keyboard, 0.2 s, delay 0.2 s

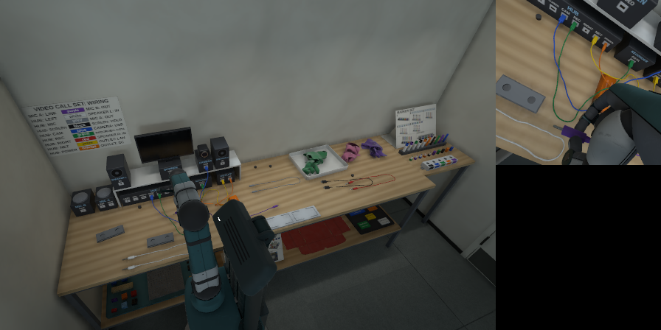R -298 1051 835, 2 85 -52, -9 52 85, 1, tips 18 34 106, 19 56 108, 6 45 63. Base. Camera 1282, 2 66 75, 100 -3 0

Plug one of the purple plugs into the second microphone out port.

> x1 B 49 0 0.1
